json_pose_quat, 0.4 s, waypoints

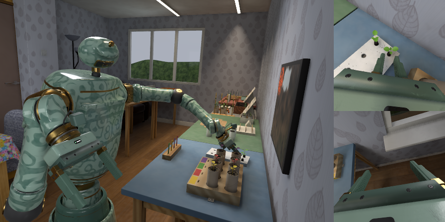R 455 -408 242, 71 1 -70, 0 -100 -1, 110. L 715 411 62, 65 27 -71, 37 -93 -1, 26. Base. Camera 730 -740 502, -36 91 -20, 93 37 5
{"right": {"position": [0.455, -0.408, 0.242], "rotation": [0.004, -0.922, 0.001, -0.386], "gripper": 0.110}, "left": {"position": [0.715, 0.411, 0.062], "rotation": [0.076, -0.908, -0.175, -0.372], "gripper": 0.026}, "base": [0.000, 0.000, 0.000]}

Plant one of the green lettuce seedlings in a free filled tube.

{"left": {"position": [0.731, 0.415, 0.045], "rotation": [0.075, -0.908, -0.175, -0.373]}}
